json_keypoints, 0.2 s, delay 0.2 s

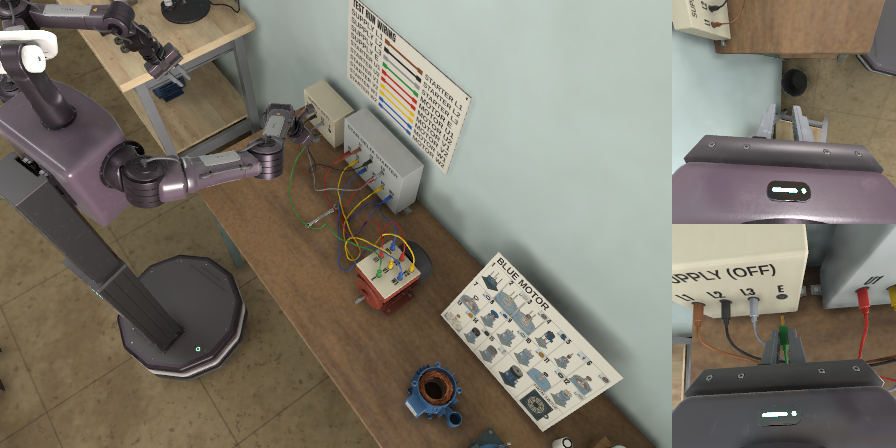R 685 -228 85, 56 -17 -81, -29 -96 0, 11. L 497 163 287, 33 -23 -92, -87 31 -39, 23. Base. Camera -195 -976 1520, 39 29 -87, 59 -80 0
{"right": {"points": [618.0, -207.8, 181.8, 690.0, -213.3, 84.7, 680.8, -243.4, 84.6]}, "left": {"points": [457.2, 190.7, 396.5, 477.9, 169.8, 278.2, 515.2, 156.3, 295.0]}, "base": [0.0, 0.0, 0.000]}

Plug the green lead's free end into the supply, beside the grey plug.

{"right": {"points": [636.1, -213.7, 181.7, 706.5, -224.5, 84.6, 700.5, -244.1, 84.6]}, "left": {"points": [457.3, 190.5, 396.4, 478.1, 169.7, 278.1, 515.4, 156.2, 294.9]}, "base": [0.2, 0.0, 0.000]}
